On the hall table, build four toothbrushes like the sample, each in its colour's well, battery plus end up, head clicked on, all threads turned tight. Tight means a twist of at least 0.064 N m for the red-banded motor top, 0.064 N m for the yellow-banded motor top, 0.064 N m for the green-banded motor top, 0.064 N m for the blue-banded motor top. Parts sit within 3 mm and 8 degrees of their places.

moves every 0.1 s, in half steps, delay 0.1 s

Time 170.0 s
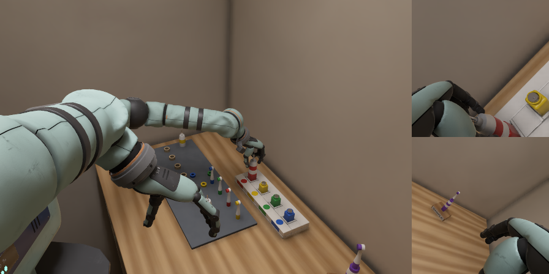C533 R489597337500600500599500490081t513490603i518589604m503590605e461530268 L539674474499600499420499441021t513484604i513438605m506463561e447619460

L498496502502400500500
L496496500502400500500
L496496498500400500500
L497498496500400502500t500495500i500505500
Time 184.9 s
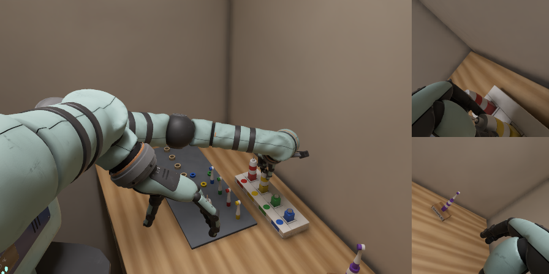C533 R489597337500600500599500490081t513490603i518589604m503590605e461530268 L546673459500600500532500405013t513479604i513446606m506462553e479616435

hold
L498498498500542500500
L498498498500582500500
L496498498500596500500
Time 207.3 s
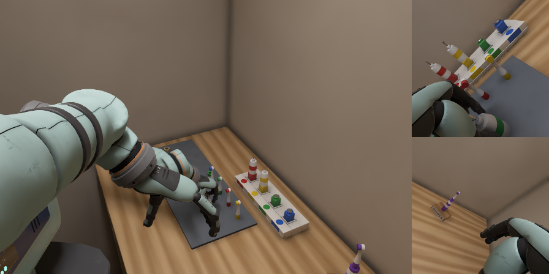C533 R489597338500600500599500490081t513490603i518589604m503590605e461530268 L499686440500600500413500450014t513478605i513441605m506463562e409636457

Lt500498499i500503499
L498496498t500493498i501507498m500500499
Lt501488496i502512496m500500497
L498494498t501486496i502513496
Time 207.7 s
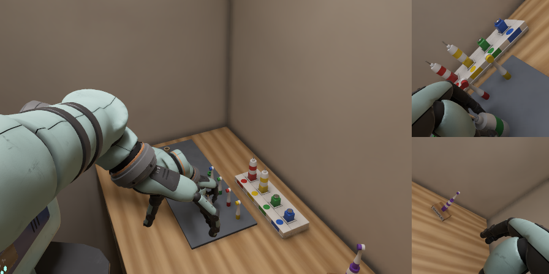C533 R489597338500600500599500490081t513490603i518589604m503590605e461530268 L499686440500600500413500450011t513477604i513443605m506463561e409636457

L498480498502496500500m500500497
L498464498502490500500m500500497
L504452499500480500500
L510444499500470500500m500500497
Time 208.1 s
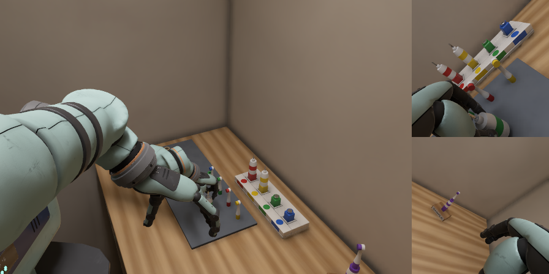C533 R489597338500600500599500490081t513490603i518589604m503590605e461530268 L500679440500600500418500443011t513477604i513444605m506463557e411637456

L522442499500464500500
L534446500500464500500
L544454502500464500500m500500498
L550462502502462500500
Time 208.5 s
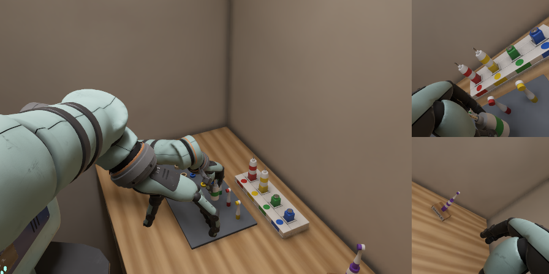C533 R489597338500600500599500490081t513490603i518589604m503590605e461530268 L507668440500600500436499423011t513477604i513444605m506463555e425644450

L556472501502462500500
L560480502502464500500t502487496m500499499
L560486502502464500500e585506448
L560490502502462498500e581498452
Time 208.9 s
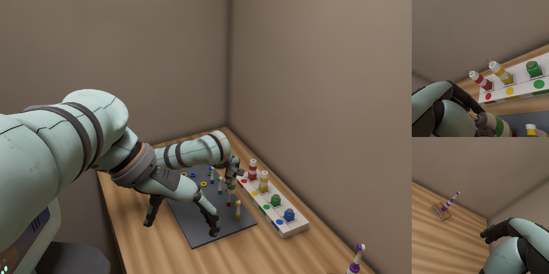C533 R489597337500600500599500490081t513490603i518589604m503590605e461530268 L520664441499600500460499408011t513476604i513443605m506462553e444648438

L560494502502462498500e579490451
L562496502502464500500e578482453
L562498502500464500500e576472459
L562500502500464498500e573462463
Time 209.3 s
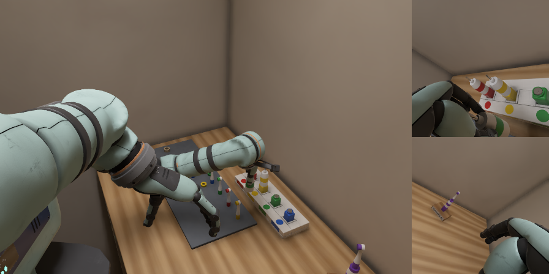C533 R489597338500600500599500490081t513490603i518589604m503590605e461530269 L535664442499600499488499401011t513476604i513443605m506462553e461644428

L562500502502464498500e573450467
L560504502502464498500
L554506503502466498500
L546508502502470498500
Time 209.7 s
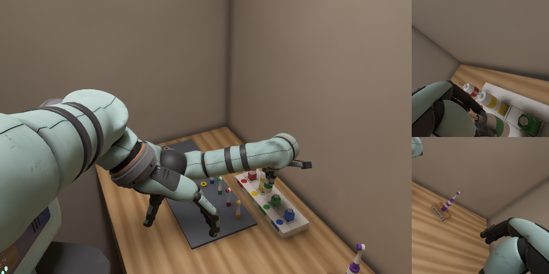C533 R489597338500600500599500490081t513490603i518589604m503590605e461530269 L549665442499600500515500401011t513476604i513443605m506462553e478631420

L530514502500480498500
L512514503500488498500
L502508502
L498500500500498498500
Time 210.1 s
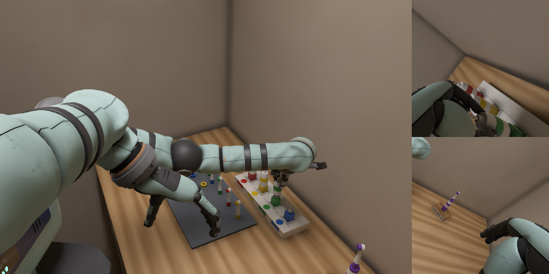C533 R489597337500600500599500490081t513490603i518589604m503590605e461530269 L553669443499600500526500403011t513476604i513443605m506462553e484623416

hold
L496496500500500498500
hold
hold
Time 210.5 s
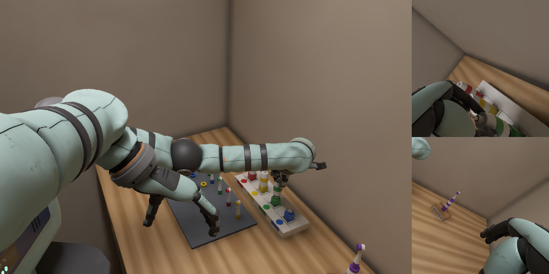C533 R489597338500600500599500490081t513490603i518589604m503590605e461530269 L553669443500600500526500403011t513476604i513443605m506462553e484624417

L496500498
L495506495
L495508495
L496506498
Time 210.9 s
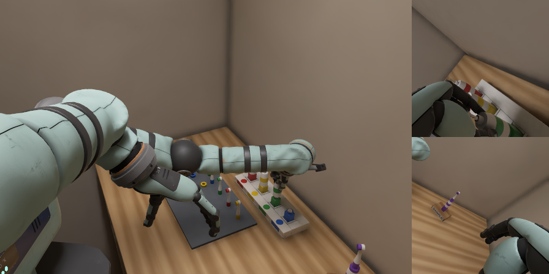C533 R489597338500600500599500490081t513490603i518589604m503590605e461530269 L553671442500600500526500403011t513476604i513443605m506462553e484624416

L496506500
L496506500
L496502498
hold
